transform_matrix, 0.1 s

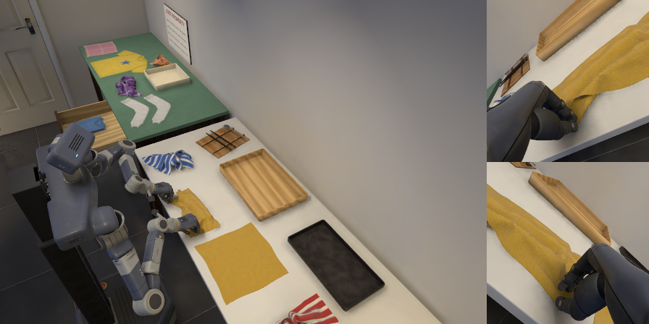R 422 -125 822, 27 5 -96, 95 17 27, 8, tips 12 19 124, 20 40 122, 4 44 123, -13 47 122, -28 49 109. L 392 97 823, 14 1 -99, -99 -9 -14, 0, tips 15 -39 126, 21 -51 126, 5 -49 126, -12 -46 122, -27 -49 109. Base. Camera 109 -1141 2159, 38 65 -66, 86 -50 0
right matrix: -0.176 0.948 0.265 0.422 0.984 0.169 0.050 -0.125 0.002 0.270 -0.963 0.822; gripper: 0.008; thumb: 0.012 0.019 0.124; index: 0.020 0.040 0.122; middle: 0.004 0.044 0.123; ring: -0.013 0.047 0.122; little: -0.028 0.049 0.109
left matrix: 0.087 -0.986 0.140 0.392 -0.996 -0.087 0.008 0.097 0.005 -0.140 -0.990 0.823; gripper: 0.000; thumb: 0.015 -0.039 0.126; index: 0.021 -0.051 0.126; middle: 0.005 -0.049 0.126; ring: -0.012 -0.046 0.122; little: -0.027 -0.049 0.109
base: 0.000 0.000 0.000

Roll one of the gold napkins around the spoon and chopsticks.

right matrix: -0.176 0.953 0.245 0.413 0.984 0.170 0.048 -0.126 0.004 0.250 -0.968 0.821; gripper: 0.012; thumb: 0.013 0.015 0.124; ring: -0.013 0.048 0.122
left matrix: 0.087 -0.986 0.140 0.392 -0.996 -0.087 0.008 0.097 0.004 -0.140 -0.990 0.823; thumb: 0.017 -0.059 0.119; index: 0.020 -0.043 0.123; middle: 0.005 -0.043 0.123; little: -0.027 -0.050 0.109
